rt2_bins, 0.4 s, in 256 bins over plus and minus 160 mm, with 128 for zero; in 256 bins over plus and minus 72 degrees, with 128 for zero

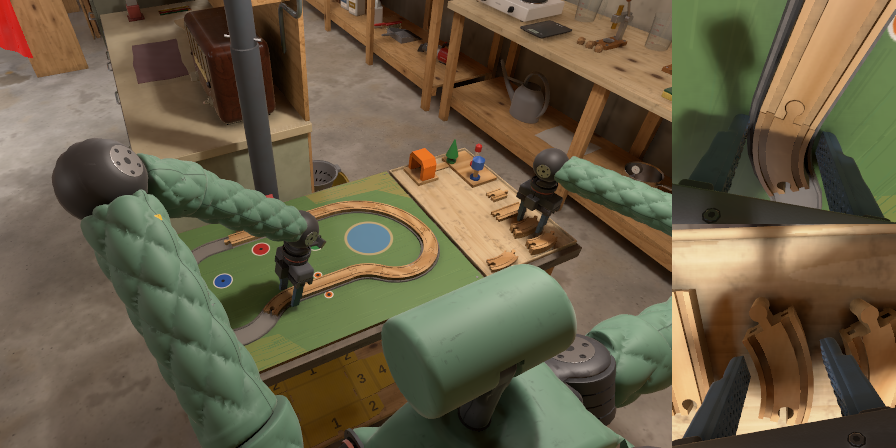R 558 -655 33, 0 0 -100, -98 -20 0, 56. L 615 82 30, -4 23 -97, -99 -16 0, 53. Base. Camera -121 265 965, 67 -29 -68, -41 -91 -2

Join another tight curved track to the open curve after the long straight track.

0 128 128 129 128 128 128 198 128 128 129 128 128 128 129 128 128 128
